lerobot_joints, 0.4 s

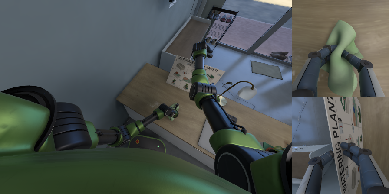R joints 0 53 46 149 59 22, 825 -315 259, 4 -28 -96, -93 34 -14, 3, tips 0 -8 145, 12 9 147, -12 14 147. L joints -46 5 83 30 -51 87, 453 -175 25, 52 -16 -84, -41 -91 -8, 9, tips 0 9 144, 12 -14 149, -12 -20 144. Torso joints 649. Base. Head 11 62. Camera 97 12 886, 46 9 -88, 19 -98 0
{"right_j1.pos": 0.5, "right_j2.pos": 53.4, "right_j3.pos": 45.8, "right_j4.pos": 149.4, "right_j5.pos": 58.6, "right_j6.pos": 21.9, "right_grip.pos": 2, "right_thumb_x.pos": 0.0, "right_thumb_y.pos": -8.5, "right_thumb_z.pos": 144.6, "right_index_x.pos": 11.5, "right_index_y.pos": 8.6, "right_index_z.pos": 146.5, "right_middle_x.pos": -11.5, "right_middle_y.pos": 13.7, "right_middle_z.pos": 146.6, "left_j1.pos": -46.2, "left_j2.pos": 4.8, "left_j3.pos": 82.9, "left_j4.pos": 30.3, "left_j5.pos": -50.5, "left_j6.pos": 87.1, "left_grip.pos": 7, "left_thumb_x.pos": 0.0, "left_thumb_y.pos": 8.7, "left_thumb_z.pos": 143.8, "left_index_x.pos": 11.5, "left_index_y.pos": -13.8, "left_index_z.pos": 148.6, "left_middle_x.pos": -11.5, "left_middle_y.pos": -20.3, "left_middle_z.pos": 143.7, "t1.pos": 648.9, "forward.pos": 0.0, "left.pos": 0.0, "turn_left.pos": 0.0, "pan.pos": 11.2, "tilt.pos": 62.0}

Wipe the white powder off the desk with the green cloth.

{"right_j1.pos": 0.4, "right_j2.pos": 52.5, "right_j3.pos": 46.7, "right_j4.pos": 148.7, "right_j5.pos": 58.0, "right_j6.pos": 22.6, "right_grip.pos": 0, "right_thumb_x.pos": 0.0, "right_thumb_y.pos": 15.8, "right_thumb_z.pos": 129.1, "right_index_x.pos": 11.5, "right_index_y.pos": -0.4, "right_index_z.pos": 143.5, "right_middle_x.pos": -11.5, "right_middle_y.pos": -3.3, "right_middle_z.pos": 139.8, "left_j1.pos": -40.2, "left_j2.pos": -2.2, "left_j3.pos": 90.6, "left_j4.pos": 34.4, "left_j5.pos": -54.4, "left_j6.pos": 80.8, "left_grip.pos": 0, "left_thumb_x.pos": 0.0, "left_thumb_y.pos": -11.6, "left_thumb_z.pos": 132.9, "left_index_x.pos": 11.5, "left_index_y.pos": 12.5, "left_index_z.pos": 137.1, "left_middle_x.pos": -11.5, "left_middle_y.pos": -14.5, "left_middle_z.pos": 142.4, "t1.pos": 648.6, "forward.pos": 0.0, "left.pos": -0.1, "turn_left.pos": 0.0, "pan.pos": 11.2, "tilt.pos": 62.0}
